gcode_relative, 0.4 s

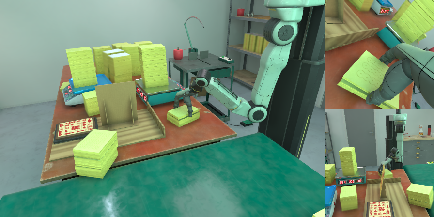R 379 -323 840, -2 -4 -100, 5 -100 4, 103, tips 19 -3 149, 30 120 151, 8 118 150, -14 52 68. Base. Camera 1111 614 1439, -48 -76 -44, -83 55 -4

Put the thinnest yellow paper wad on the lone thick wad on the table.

G91 G1 X0.0 Y0.0 Z0.0 A0.0 B0.0 C0.0 S106.3
M100 (thumb) -1.8 -7.8 -0.9
M100 (index) 0.1 4.1 -0.5
M100 (middle) 0.0 5.2 -0.1
